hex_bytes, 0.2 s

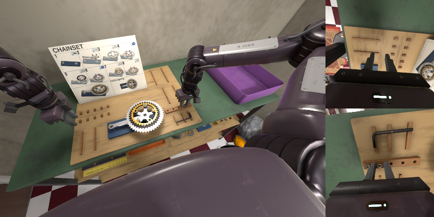R 125 504 371, 0 100 0, -95 0 -33, 24. L -388 419 225, 0 100 0, -33 0 94, 30. Base. Camera 1389, 0 83 56, 100 0 0

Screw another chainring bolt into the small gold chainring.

800800800800800800ED8800800800800800800B9D800800800
